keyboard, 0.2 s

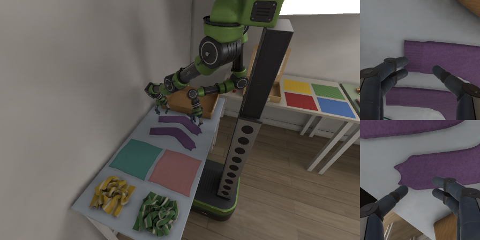R 122 889 974, 0 100 0, -56 0 83, 40, tips 0 -29 145, 12 28 147, -12 28 147. L -146 890 1108, 0 100 0, 100 0 4, 40, tips 0 29 145, 12 -28 147, -12 -28 147. Base. Camera 1760, 0 66 75, 100 0 0

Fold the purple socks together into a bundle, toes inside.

R> f16 L> f17
